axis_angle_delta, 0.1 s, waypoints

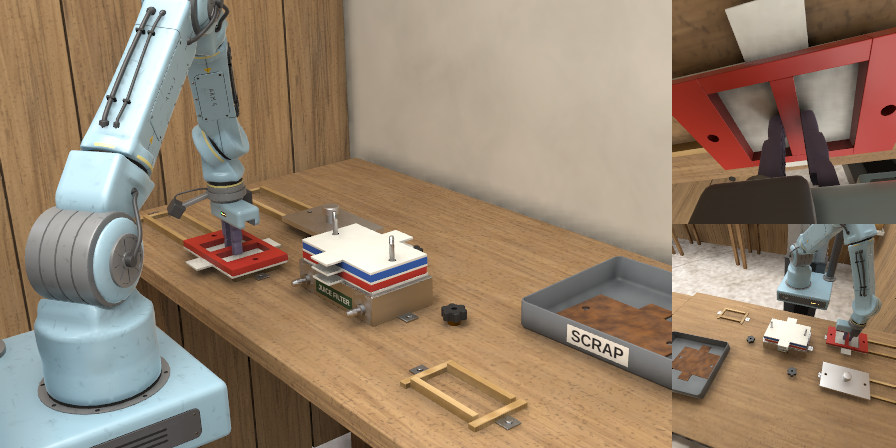R 427 333 33, 0 0 -100, 0 -100 0, 15. Base. Camera -273 -1059 634, 52 78 -35, 82 -57 -5

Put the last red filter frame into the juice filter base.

position: 0.1 -0.1 1.9; rotation: -0.70 0.70 0.14 0.4; gripper: 0.0
base: 0.0 -0.1 0.0
